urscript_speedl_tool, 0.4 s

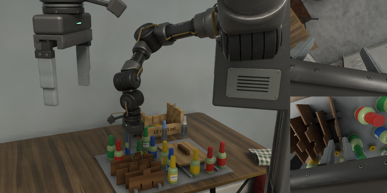R -50 578 1157, 0 100 0, -40 0 92, 20. L -128 141 511, 0 100 0, -23 0 -97, 110. Base. Camera 1441, 0 29 96, 100 0 0

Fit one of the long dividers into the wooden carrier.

speedl(in_tool([0.003, 0.006, 0.093, 0.00, 0.00, 0.00]), a=5) # right
rq_move(210) # right
speedl(in_tool([0.000, 0.000, 0.000, 0.00, 0.00, 0.00]), a=5) # left
rq_move(0) # left
set_base([0.000, 0.000, 0.000])
